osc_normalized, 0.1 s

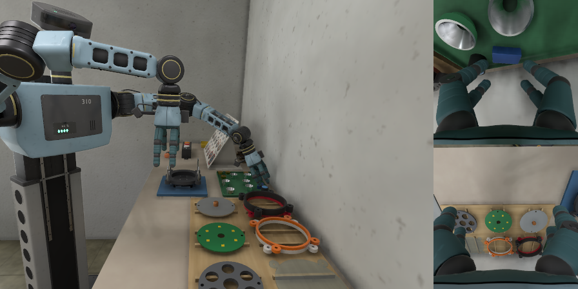R 517 13 241, 0 0 -100, -58 82 0, 112, tips 19 -78 124, 19 76 125, -19 76 125, -19 -76 125. L 633 514 46, 50 14 -85, -27 96 0, 51, tips 19 33 131, 19 -34 131, -19 -34 131, -19 34 131. Base. Camera 931 -463 422, -48 85 -23, 87 50 5

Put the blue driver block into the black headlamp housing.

[0.000, 0.000, 0.000, 0.000, 0.000, 0.000, -1.00, 0.000, 0.000, 0.000, 0.000, 0.000, 0.000, 0.000, 0.000, 0.000, 0.000, 0.000, 0.000, 0.001, 0.000, -0.004, 0.000, 0.000, 0.000, 0.27, 0.000, 0.000, 0.000, 0.000, 0.000, 0.000, 0.000, 0.000, 0.000, 0.000, 0.000, 0.000, 0.000, 0.000, 0.000]
